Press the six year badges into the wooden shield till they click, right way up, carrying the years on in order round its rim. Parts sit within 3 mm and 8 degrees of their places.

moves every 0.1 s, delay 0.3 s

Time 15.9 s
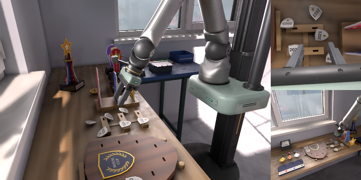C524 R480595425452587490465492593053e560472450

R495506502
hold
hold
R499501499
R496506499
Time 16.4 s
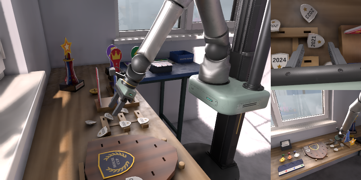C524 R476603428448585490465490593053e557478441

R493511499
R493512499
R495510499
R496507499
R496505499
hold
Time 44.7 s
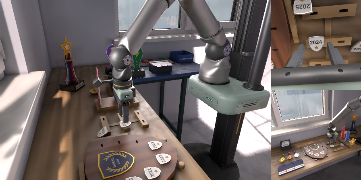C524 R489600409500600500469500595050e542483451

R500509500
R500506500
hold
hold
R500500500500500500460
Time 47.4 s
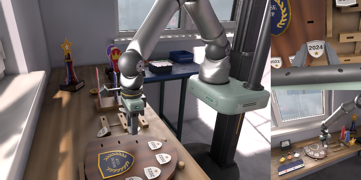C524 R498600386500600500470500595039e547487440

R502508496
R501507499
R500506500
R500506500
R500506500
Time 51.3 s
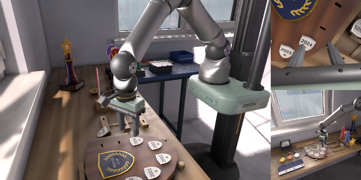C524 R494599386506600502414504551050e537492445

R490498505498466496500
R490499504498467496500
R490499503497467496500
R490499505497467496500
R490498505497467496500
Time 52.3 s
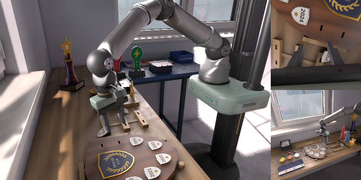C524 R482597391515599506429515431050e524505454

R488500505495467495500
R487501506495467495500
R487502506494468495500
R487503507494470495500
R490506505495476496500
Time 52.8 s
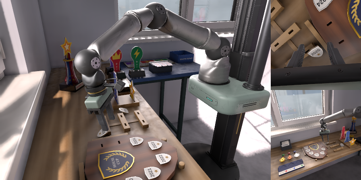C524 R476597394521598508486511402050e518514456

R494509504496484498500
R497506502498492499500
hold
hold
hold
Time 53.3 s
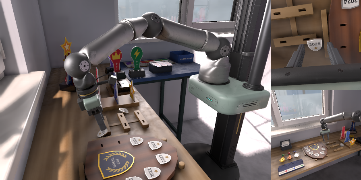C524 R470600397524597509530501405050e515520457

R501507501499500499500
R501513502e495509506
R501514502499501499500e496508506
R502511501
R503509501
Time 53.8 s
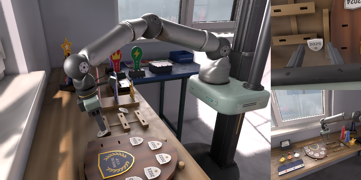C524 R470602397525597508531500405050e514522458

R502507501
hold
R500501500
R500500500500500500460
R500500500500500500460
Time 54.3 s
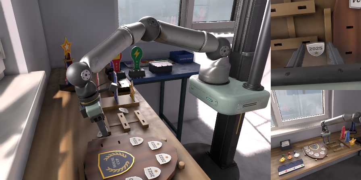C524 R471607398525596507530499405050e514524459

R500500500500500500460
R500500500500500500490
R500500500500500500490
R500500500500500500490
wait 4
R499492499500501500500
R498485499501504500500
R500486498504514501500
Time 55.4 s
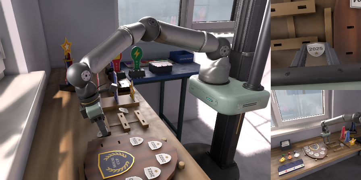C524 R471607398525596507530499405039e514524459

R502493497507524502500
R502496497508530502500
R503496496509533502500
R503497497509534503500
R503498497509534503500
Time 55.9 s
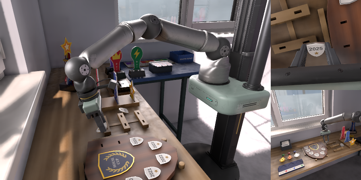C524 R471602397525596507504507400039e515520456

R503498497509534503500
R503499497509534502500
R503498497509534502500
R502498497510534503500
R502498497510533503500
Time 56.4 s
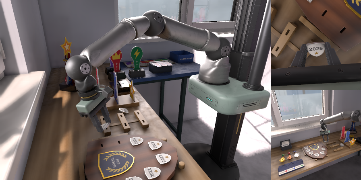C524 R473600395526596507442521422039e518517453

R503499497510533503500
R503499497509534503500
R503499497509534503500
R502499497509534503500
R503499497510534503500e503499495
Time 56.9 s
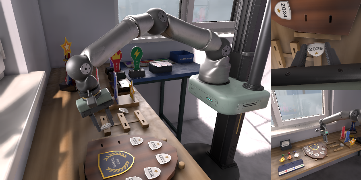C524 R474600393526596508406527478039e521514448

R503499497510534503500
R503499497509534503500
R503499496509534503500
R503499497510534503500
R504499496510534503500
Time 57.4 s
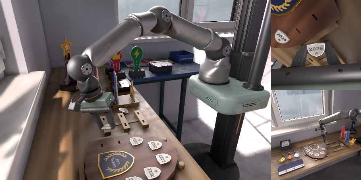C524 R476599392526596509410521539039e523514445

R504499495509532503500
R504500495507526502500
R503501496505520502500
R502501498503511501500
R501500499
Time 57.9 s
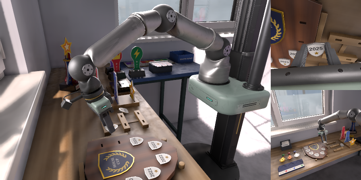C524 R478599389527596509456504590039e527512440

hold
R500500500500500500500
hold
R505501494
R509503488
R512506485
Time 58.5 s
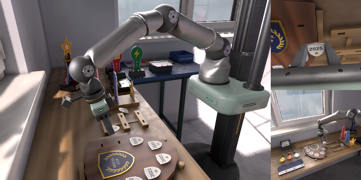C524 R479599388527596509469500595039e527512439

R511508487
R507509491
R503509496
R501508499
R500506500
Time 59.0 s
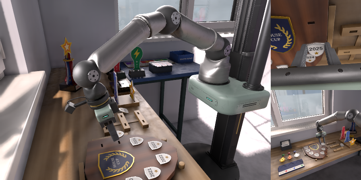C524 R484602382527596509469500595039e529514435

R500506500
R500505500
R500503500
hold
hold
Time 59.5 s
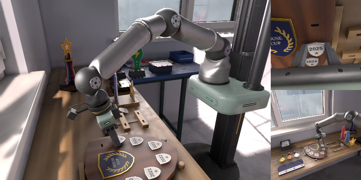C524 R484606382527596509469500595039e528516435

R500500500501500500510
hold
hold
hold
R500499500
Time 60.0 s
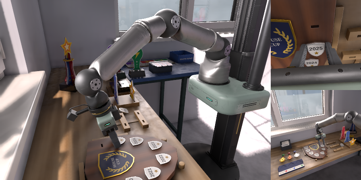C524 R484606382527596510469499595049e528516434

R500495500
R500492500499500501500
R502494500497500508500
R504499501495500515500
R506500502493500517500
R504501502493500516465
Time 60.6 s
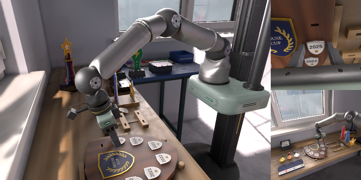C524 R484604382525596509469499595049e530511435

R502500501496500510500
R501500500
hold
R500500500
R500505500
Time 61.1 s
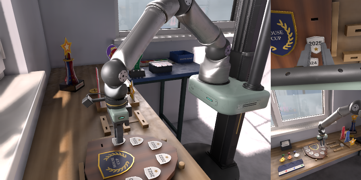C524 R486604382500600500469500595014e538497438

R500509500
R500510500
R500513500
R501516500
R500517500
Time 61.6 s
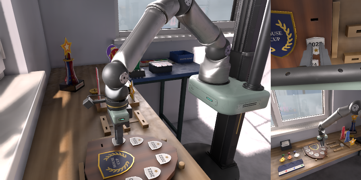C524 R486606382500600500469500595014e538498438

R500518500
hold
hold
R500508500
R500497502500500500540
R501488513501496501500
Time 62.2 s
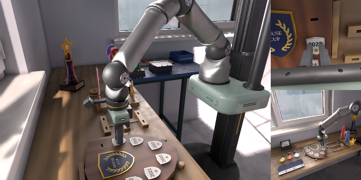C524 R486606382500600500469500595014e538498437

R501481525501492503500
R501485535502488504500
R502491541504485504500
R502494540504483504500
R502496538504483504500
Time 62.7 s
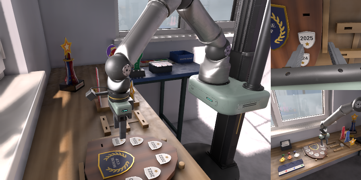C524 R487600392496600502459497591054e541489444

R502498536505483504500
R501499536506483504500
R501500536506484503500
R501500538506484503500
R501501541506484503500
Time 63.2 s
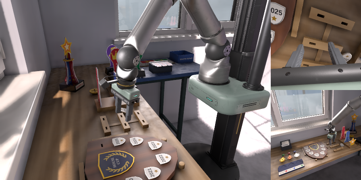C524 R488598414487599508432485572054e546479453

R501504542506485503500
R500508534504489502500
R499510523503493501500
R498508512
hold
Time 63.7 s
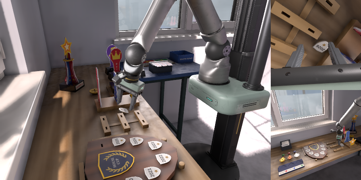C524 R489599433479597513417475550054e550474459

R500500500
hold
R500500500500499500497
R499501500500495500500
R499503500500491500500
R499504499499486500500
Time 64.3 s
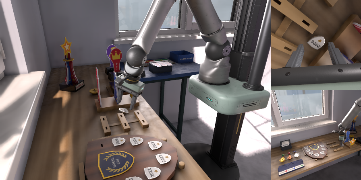C524 R489602438478597514415474545052e549474460

R499503499499483500500
R499503500500482500500
R499503500500482501500
R499503500499482501500
R499504500499484501500
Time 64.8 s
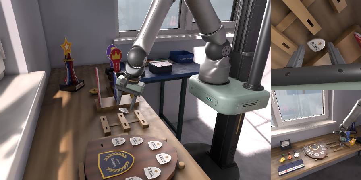C524 R488604438475597507406474521051e547474464

R498507500500488501500
R498509499500492501500
R497509500
R497508500
R498505500
